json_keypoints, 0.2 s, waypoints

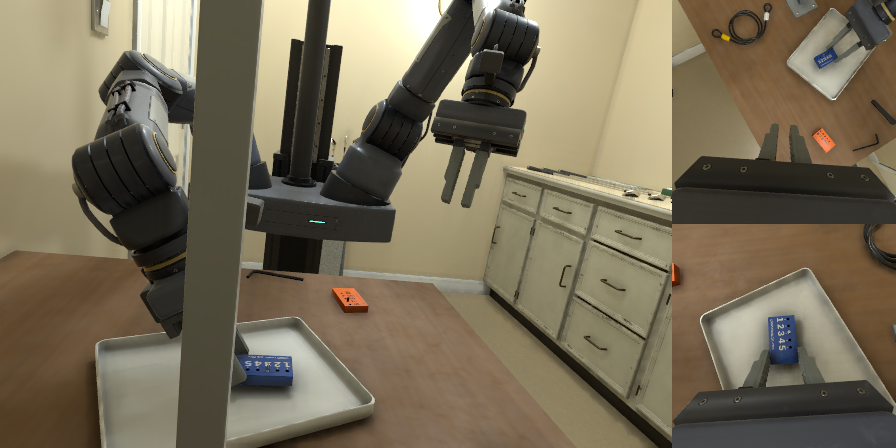R 668 -4 28, -7 50 -86, 99 13 -1, 39. L 521 242 214, 32 -19 -93, -45 -89 3, 15. Camera 1097 69 297, -97 3 -24, 0 99 13
{"right": {"points": [677.1, -63.9, 131.8, 639.0, -8.0, 28.3, 697.5, -0.1, 27.9]}, "left": {"points": [482.3, 265.1, 325.0, 513.0, 226.6, 214.1, 528.9, 258.1, 213.2]}}

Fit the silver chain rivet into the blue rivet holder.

{"right": {"points": [676.7, -63.9, 129.1, 643.7, -7.4, 25.5, 692.8, -0.9, 25.3]}}
